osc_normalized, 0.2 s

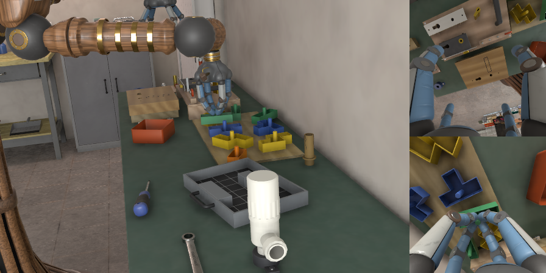R 690 -238 81, 0 0 -100, 16 99 0, 7, tips 0 -13 178, 13 0 178, 0 13 179, -13 0 179. L 747 171 325, 0 0 -100, 0 -100 0, 195, tips 0 110 179, 110 0 179, 0 -110 179, -110 0 179. Base. Camera -315 -1627 551, 53 78 -31, 81 -58 -8

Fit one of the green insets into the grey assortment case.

[-0.020, -0.029, 0.158, 0.000, -0.001, 0.007, 1.00, 0.000, 0.000, 0.000, 0.000, 0.000, 0.000, 0.000, 0.000, 0.000, 0.000, 0.000, 0.000, 0.000, 0.000, 0.000, 0.000, 0.000, 0.000, -1.00, 0.000, 0.000, 0.000, 0.000, 0.000, 0.000, 0.000, 0.000, 0.000, 0.000, 0.000, 0.000, 0.000, 0.000, 0.000]
